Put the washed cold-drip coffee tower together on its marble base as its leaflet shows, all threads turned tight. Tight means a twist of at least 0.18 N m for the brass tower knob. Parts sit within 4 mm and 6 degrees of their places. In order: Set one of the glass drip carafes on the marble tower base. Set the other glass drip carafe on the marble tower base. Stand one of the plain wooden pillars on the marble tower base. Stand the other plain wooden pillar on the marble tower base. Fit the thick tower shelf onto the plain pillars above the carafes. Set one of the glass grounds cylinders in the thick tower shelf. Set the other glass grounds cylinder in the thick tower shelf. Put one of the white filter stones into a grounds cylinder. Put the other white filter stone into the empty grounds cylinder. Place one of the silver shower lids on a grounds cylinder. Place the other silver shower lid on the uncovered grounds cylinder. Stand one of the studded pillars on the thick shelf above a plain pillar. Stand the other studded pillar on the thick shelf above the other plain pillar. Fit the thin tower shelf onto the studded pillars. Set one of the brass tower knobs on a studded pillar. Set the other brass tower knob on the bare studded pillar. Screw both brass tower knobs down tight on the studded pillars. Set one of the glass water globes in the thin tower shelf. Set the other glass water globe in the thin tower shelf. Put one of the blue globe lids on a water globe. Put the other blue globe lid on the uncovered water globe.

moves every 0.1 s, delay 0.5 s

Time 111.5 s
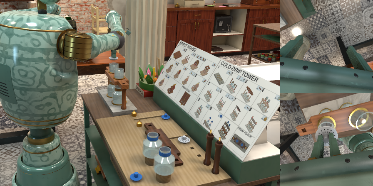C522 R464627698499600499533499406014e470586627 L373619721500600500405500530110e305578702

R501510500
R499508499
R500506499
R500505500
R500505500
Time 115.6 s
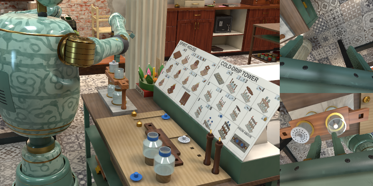C522 R470627678499600499533499406027e475586609 L378618702500600500405500530110e311578684

hold
hold
hold
R508504498500500500504
R517509497
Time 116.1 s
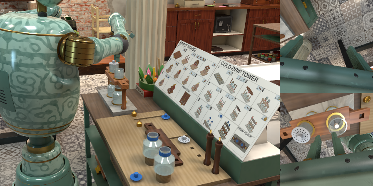C522 R470627679499600499533499406027e475586609 L378619703500600500405500530110e311578684

R528510494501500499500
R535509491
R540514487501500499500
R542521484
R541527483500500498500
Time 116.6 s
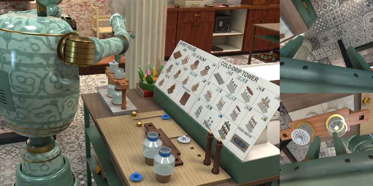C522 R472629679500600498533499406031e476586609 L378619703500600500405500530110e311578684

R538530483
R538529480501500498500
R540524478
R543515474501500498500
R543506471501500498500
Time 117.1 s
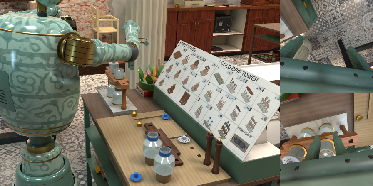C522 R494639670502600500533499406031e489595599 L378619703500600500405500530110e311578684

R542501467501500498500
R541500465
R539499463501500498500
R536500461
R533500459500500498500
